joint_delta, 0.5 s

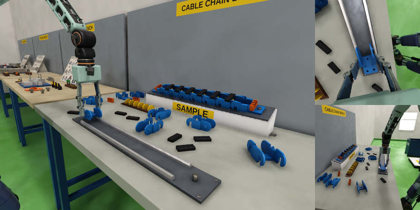R joints -12 45 -52 123 58 41 18, 378 -201 62, 1 0 -100, -99 13 -1, 57. Torso joints 428. Base. Camera -30 -858 282, 78 57 -26, 60 -80 2

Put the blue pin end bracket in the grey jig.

R522517528499528482481490
